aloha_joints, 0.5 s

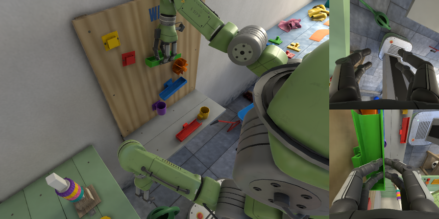R joints -15 34 69 17 124 154 -46, 604 -15 1137, 2 17 -99, -100 1 -2, 0, tips 19 -6 145, 18 6 146, -18 6 145, -18 -6 145. L joints 25 -40 62 80 120 147 -156, 309 304 846, -16 -8 -98, 33 -94 2, 60, tips 19 38 146, 18 -38 146, -18 -38 146, -18 38 147. Torso joints 750. Base. Camera 101 379 1559, 52 -39 -76, -65 -76 -5
[0.440, -0.700, 1.086, 1.399, 2.102, 2.574, -2.716, 0.47, 0.019, 0.038, 0.146, 0.018, -0.038, 0.146, -0.018, -0.038, 0.146, -0.018, 0.038, 0.147, -0.265, 0.588, 1.204, 0.294, 2.168, 2.695, -0.794, 0.00, 0.019, -0.006, 0.145, 0.018, 0.006, 0.146, -0.018, 0.006, 0.145, -0.018, -0.006, 0.145, 0.750, 0.000, 0.000, 0.000]

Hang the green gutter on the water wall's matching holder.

[0.440, -0.700, 1.086, 1.398, 2.102, 2.574, -2.716, 0.48, 0.019, 0.038, 0.146, 0.018, -0.038, 0.146, -0.018, -0.038, 0.146, -0.018, 0.037, 0.147, -0.271, 0.549, 1.160, 0.368, 2.202, 2.653, -0.755, 0.00, 0.019, 0.025, 0.124, 0.018, -0.038, 0.110, -0.018, -0.035, 0.112, -0.018, 0.036, 0.111, 0.750, 0.000, 0.000, 0.000]
